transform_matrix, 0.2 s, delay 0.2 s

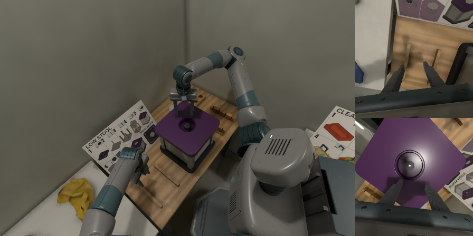R 427 -357 287, 0 1 -100, 99 16 0, 71. L 550 1 141, 0 0 -100, -7 -100 0, 60. Base. Camera 260 227 1018, 21 -58 -79, -96 -28 -5
right matrix: -0.158 0.987 -0.002 0.427 0.987 0.158 0.010 -0.357 0.011 -0.001 -1.000 0.287; gripper: 0.071
left matrix: 0.998 -0.070 -0.004 0.550 -0.070 -0.998 0.001 0.001 -0.004 -0.001 -1.000 0.141; gripper: 0.060
base: 0.000 0.000 0.000

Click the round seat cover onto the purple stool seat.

right matrix: -0.135 0.991 0.001 0.490 0.991 0.135 0.004 -0.466 0.004 0.002 -1.000 0.286; gripper: 0.089
left matrix: 0.998 -0.070 -0.004 0.550 -0.070 -0.998 0.002 0.001 -0.004 -0.002 -1.000 0.141
